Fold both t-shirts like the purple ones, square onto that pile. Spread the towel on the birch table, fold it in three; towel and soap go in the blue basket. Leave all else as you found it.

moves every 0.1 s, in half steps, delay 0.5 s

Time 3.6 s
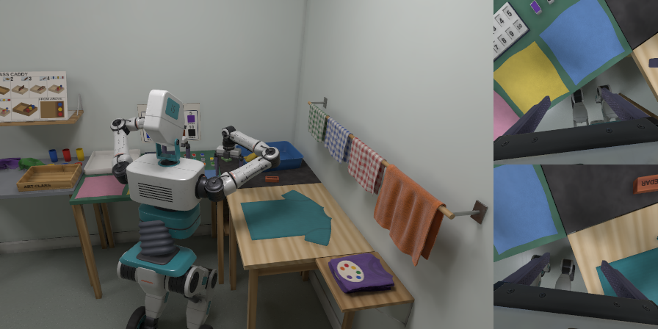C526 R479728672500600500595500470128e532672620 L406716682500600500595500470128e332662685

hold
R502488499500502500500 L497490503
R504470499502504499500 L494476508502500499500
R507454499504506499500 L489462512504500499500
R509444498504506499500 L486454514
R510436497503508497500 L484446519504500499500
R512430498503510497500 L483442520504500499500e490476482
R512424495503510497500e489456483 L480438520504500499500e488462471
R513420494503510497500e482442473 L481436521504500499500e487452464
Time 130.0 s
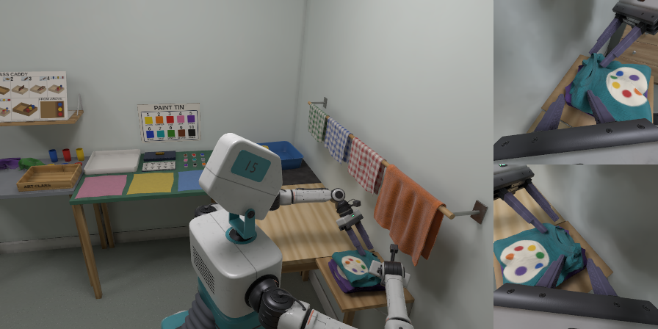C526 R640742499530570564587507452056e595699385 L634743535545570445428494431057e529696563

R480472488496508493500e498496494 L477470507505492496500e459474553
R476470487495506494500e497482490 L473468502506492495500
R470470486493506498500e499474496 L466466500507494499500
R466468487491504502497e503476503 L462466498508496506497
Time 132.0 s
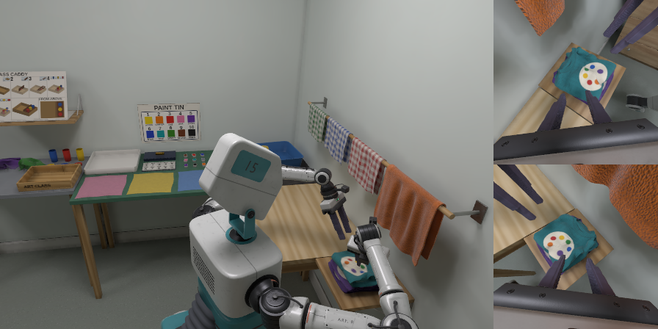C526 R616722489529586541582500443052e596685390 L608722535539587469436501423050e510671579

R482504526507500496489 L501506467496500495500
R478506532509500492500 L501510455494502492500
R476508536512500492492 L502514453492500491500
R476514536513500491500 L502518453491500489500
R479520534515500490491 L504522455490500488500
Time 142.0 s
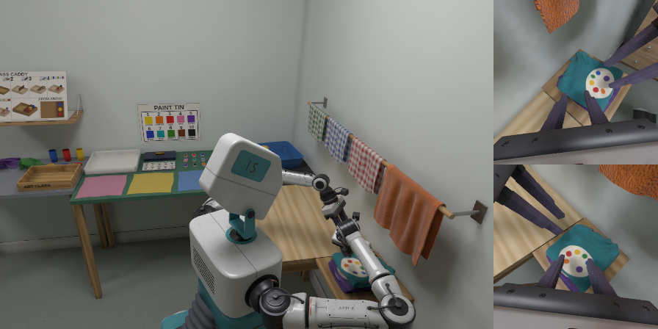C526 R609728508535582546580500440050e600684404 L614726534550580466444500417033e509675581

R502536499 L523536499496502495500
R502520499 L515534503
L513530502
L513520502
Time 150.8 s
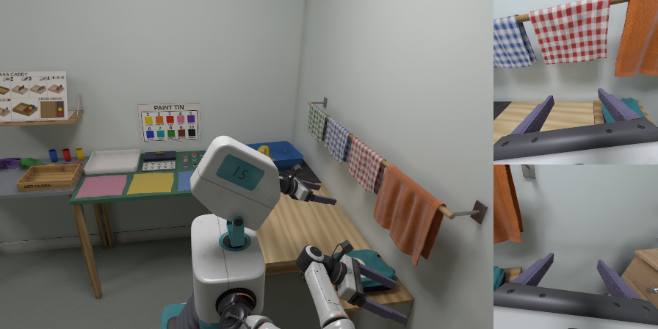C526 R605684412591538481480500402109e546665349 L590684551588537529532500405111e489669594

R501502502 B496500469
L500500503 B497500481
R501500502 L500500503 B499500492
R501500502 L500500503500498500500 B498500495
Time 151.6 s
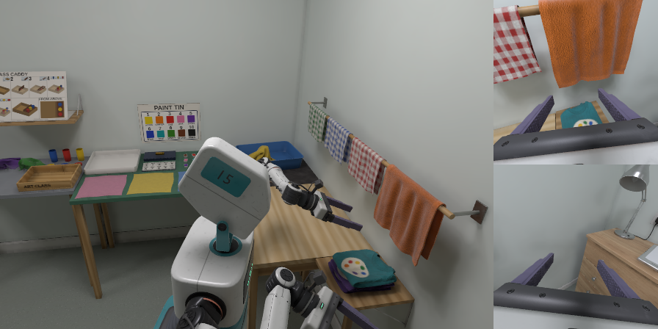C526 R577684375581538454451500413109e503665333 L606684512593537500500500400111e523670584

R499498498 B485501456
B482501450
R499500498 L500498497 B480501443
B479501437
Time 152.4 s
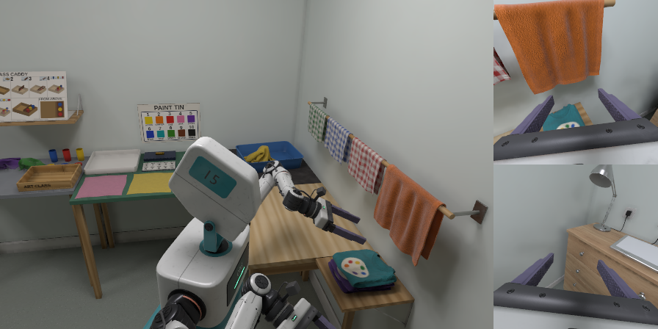C526 R554684360572538442437500422109e474665332 L605685491592538486484500401111e535670575

R500500500 L500502500500502500500 B473502420
B472502419
B472502419
B472502420
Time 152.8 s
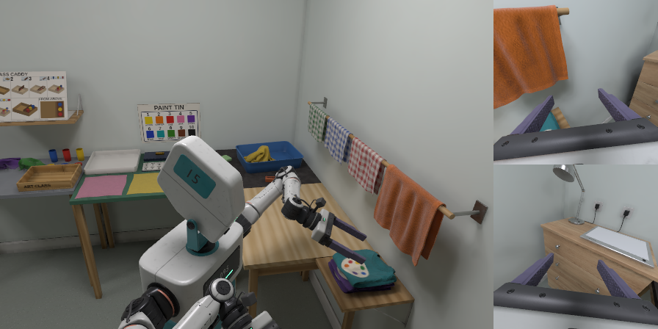C526 R522684347559538428423500437109e437665336 L599684465587538467465500406111e547669561

B473502421
B473502423
B474502426
B476502431
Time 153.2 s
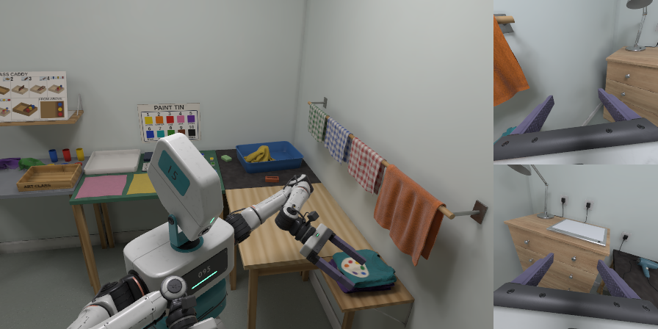C526 R481684341539538416409500458109e396665351 L584684437576538447442500418111e558670543

B478502435
B480501440
B482501446
B484501453
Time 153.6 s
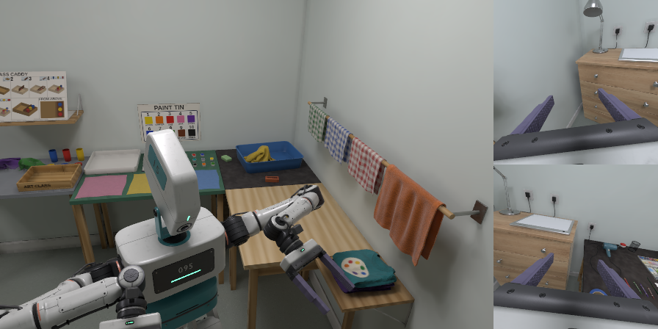C526 R440684346518538409402500481109e360665375 L564684413560538430424500435111e564670522

R503500500 L503500500 B486500460
B488500467
B491500475
R502500499 L501500502 B494500483
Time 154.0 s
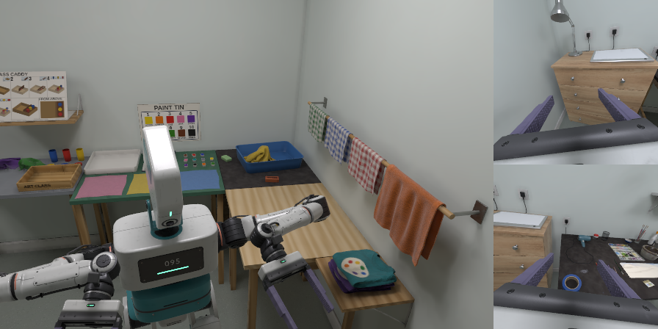C526 R408684357499538407400500501109e336665402 L543684398545538419413500451111e565670505

R503500497 L501500502500498500500 B497500491
L501500502 B497500497
B492500500
B483500500
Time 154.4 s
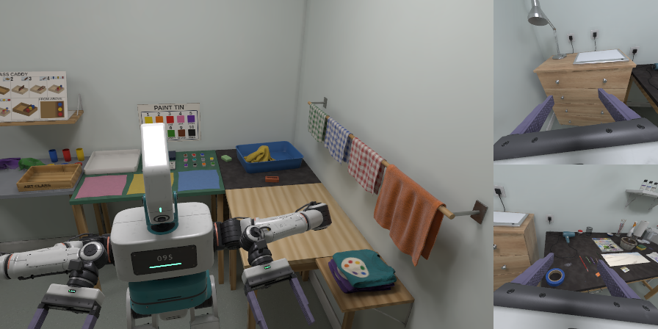C526 R389684367487538408401500514109e324665421 L528684390534538414407500463111e564670494

B473500500
B464500500
B456500500
B449500500
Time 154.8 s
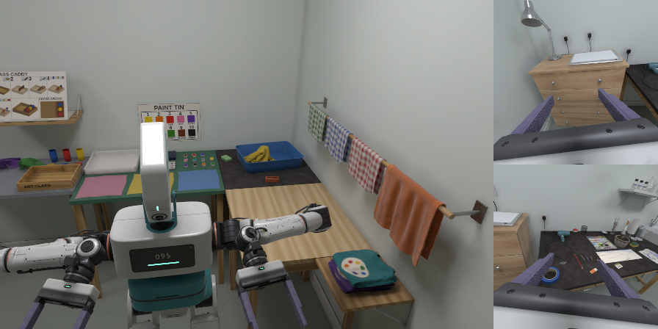C526 R385684370484538409402500517109e321665426 L524684389532537413406500465111e563670491

B444500500
B440500500
L500500500 B436500500
B433500500
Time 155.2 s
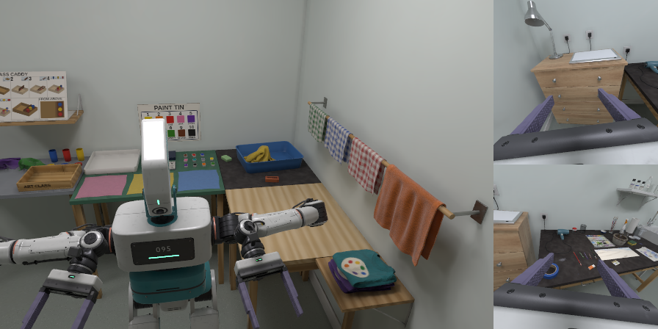C526 R383684380484538409402500517109e319665437 L523684400532538413406500465111e562670502

B432500500
B432500500
B434500500
B436500500
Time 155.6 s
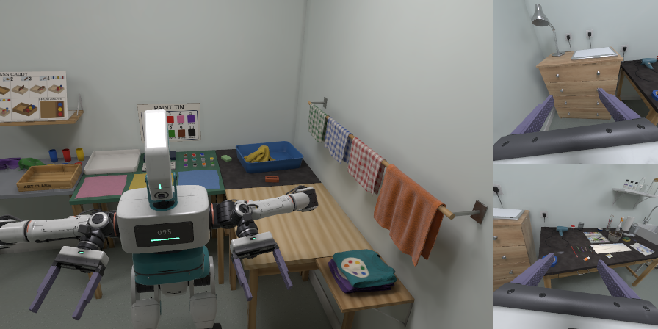C526 R379684404484538409402500517109e315665461 L518684424532537413406500465111e558670526

B440500500
B445500500
B452500500
B459500500
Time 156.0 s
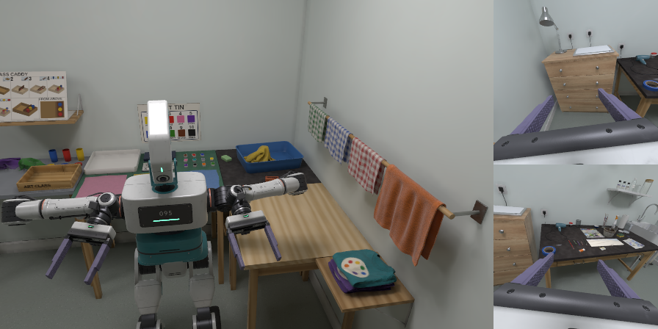C526 R374684434484538409402500517109e310665490 L513684454532537413406500465111e552670555

B466500501
B474500501
B483500500
hold
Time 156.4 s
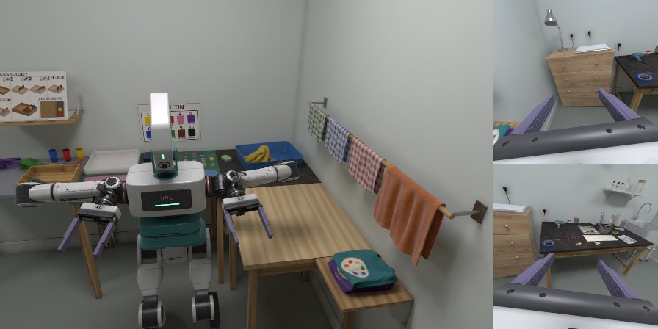C526 R369684461484538409401500517109e306665517 L509684480532537413406500465111e548670582

hold
hold
hold
hold
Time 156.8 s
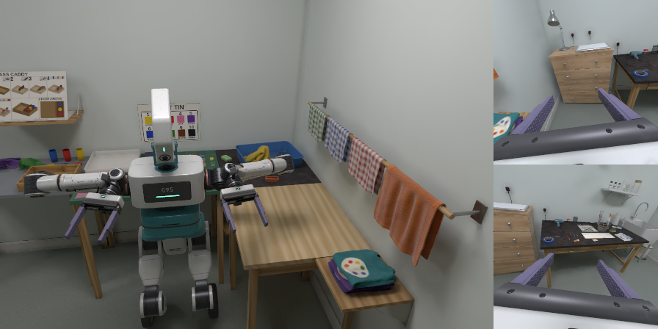C526 R367684476484537409401500517109e303665532 L506684496532537413406500465111e545670598

hold
hold
B500500503
B501500508
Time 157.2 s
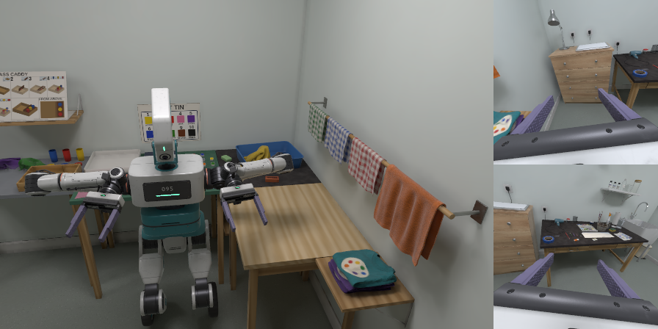C526 R367684477484538409401500517109e303665533 L506684497532538413406500465111e545670599

B502500515
B502500521
L501500502 B503500528
B504500535
R502500499 B504500541
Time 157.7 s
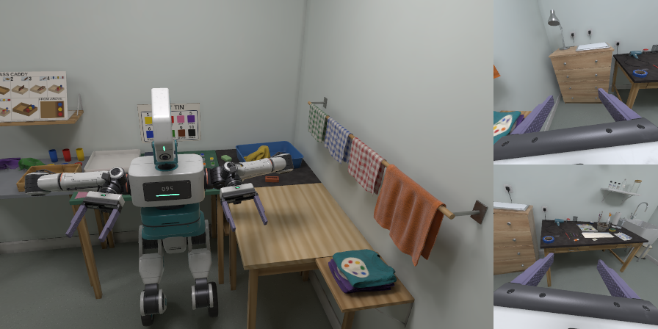C526 R367684477484538409401500517109e303665533 L506684497533537413406500465111e545670599

B505500546
L501500502 B505500551
R503500500 B506501557
B507501562
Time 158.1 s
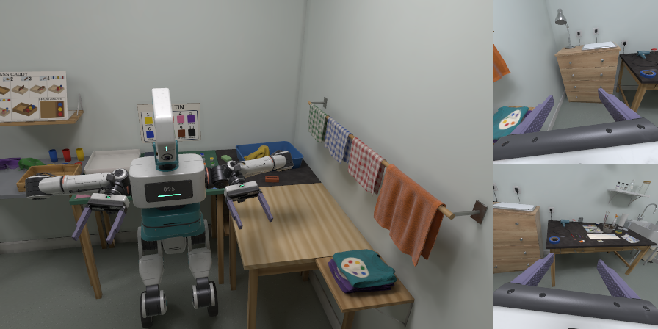C526 R375684474490538408401500511109e308665526 L513684503538537415409500459111e545670607

B507500566
L500500500 B507500570
B507501573
B508501576
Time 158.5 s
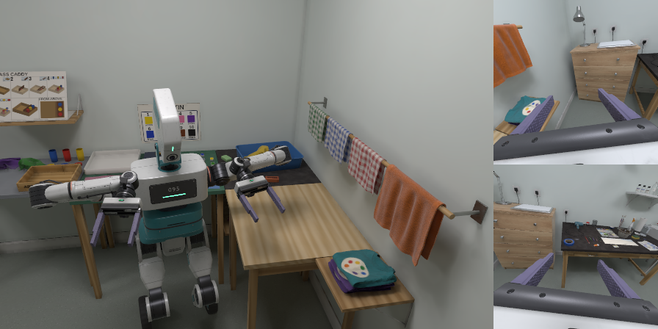C526 R395684468503538407400500497109e321665510 L528684516549537421415500447111e545670624

B508500579
L500500500 B508500581
R500500500 B509501582
B509501583
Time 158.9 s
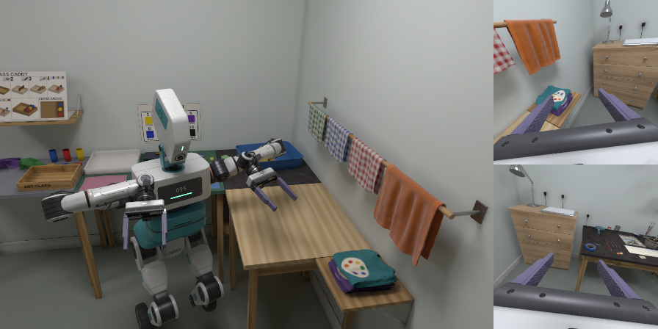C526 R425684465522538410403500477109e344665491 L544684539564537433428500431111e540670648

B509501583
B508501583
L500500500500498500500 B508500582
B508500580
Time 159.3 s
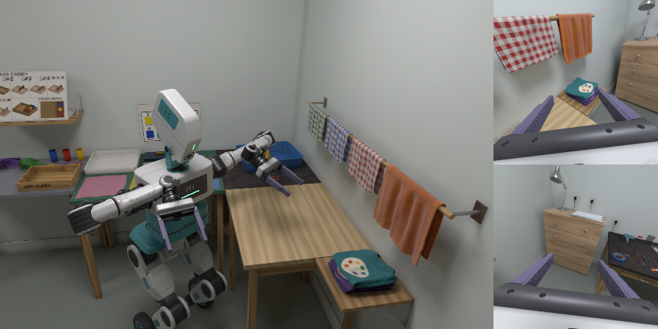C526 R460684470543538418411500454109e375665475 L558684570578537450446500416111e527670675

B508501578
B508501576
B508500574
B507500570
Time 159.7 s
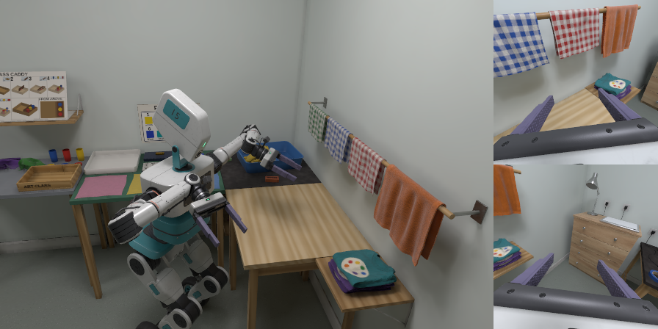C526 R495684483562538431426500433109e411665467 L564684606588537472470500405111e508671699

B507501566
B507501561
R500500500 B506500556
B505500551
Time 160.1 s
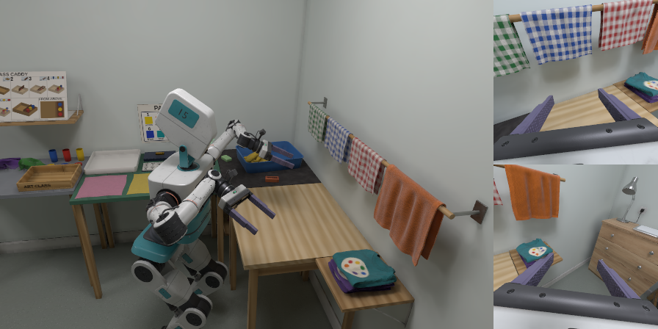C526 R523684504577538448444500417109e446665468 L561684640593537495494500400111e484670716

B505500546
L502500499 B504500541
B503500535
R499500498 B503500528
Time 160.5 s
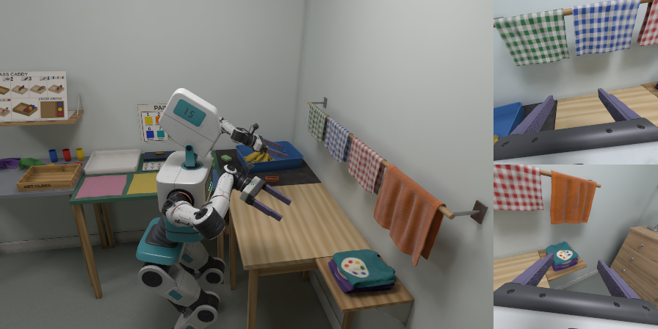C526 R543684527586538465462500407109e475665476 L553684667592537514515500401111e461670726

R499500498 B502500521
B502500514
R499500498 L502500499500502500500 B501500508
L502500499 B504500503
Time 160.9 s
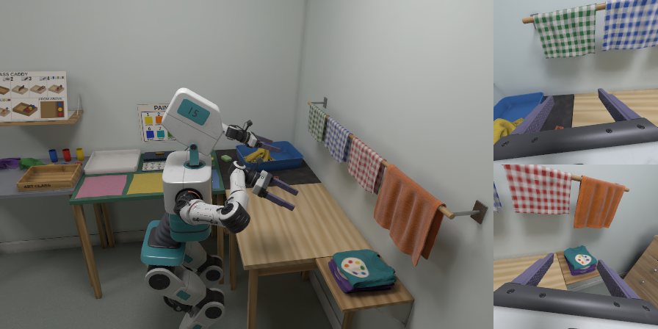C526 R554684545590538478476500403109e494665484 L543684685589538527529500404111e444670730

L500500500500500500500 B513500500
B524500500
B527500500
B519500500
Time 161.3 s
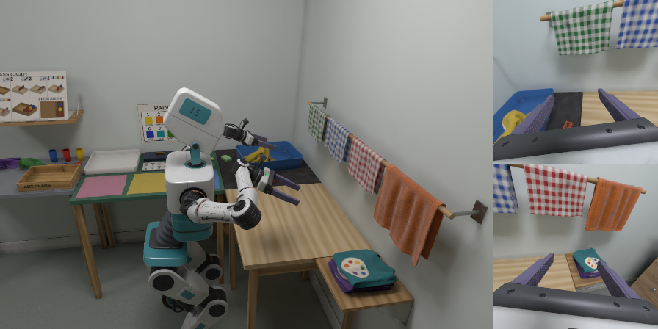C526 R558684553591538484483500401109e502665489 L538684693587537533536500407111e436670731

hold
hold
hold
R500500500
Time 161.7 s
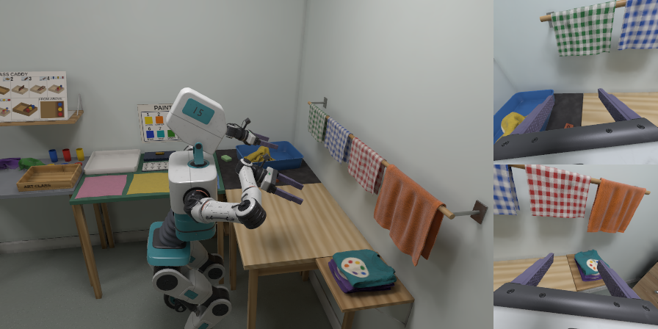C526 R563684555591538485484500401109e508665490 L543684694587537533535500406111e441670732

hold
hold
hold
L500500503500500500497
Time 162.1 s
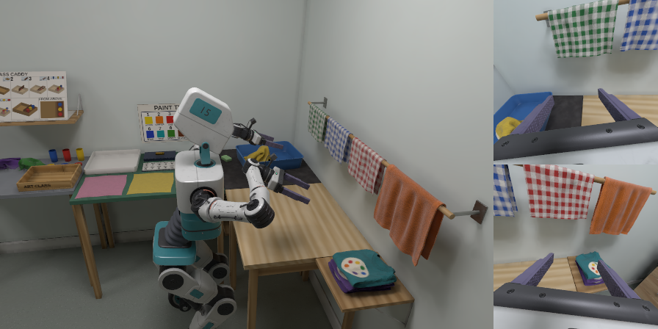C526 R568684556591538485484500401109e513665491 L548684695587537533535500406111e446670733

R497502505498496504500 L496502514498498504500
R491502511499494508496 L492506528497498508500
R489502515499492511500 L490508537493498511500
R489502518499492514492 L489506543492496512500
R486504517497490515500 L488508547493496514497
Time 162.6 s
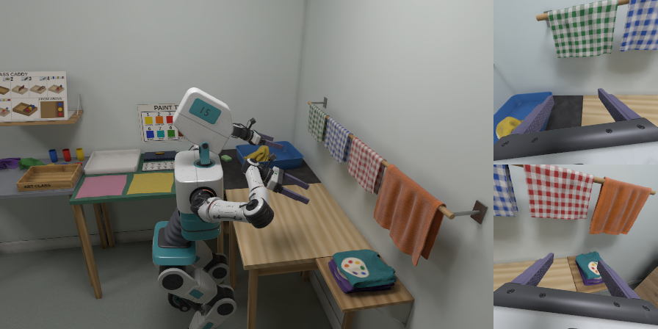C526 R568684556591538485484500401109e513665491 L547684695587537533535500406111e445670733

R484504519497488515496 L485510550492494515494
R483504520499488517500 L484510555492494515500
R484504521497488518495 L484510558492494515500
R483504523497488518500 L482510560491494518500
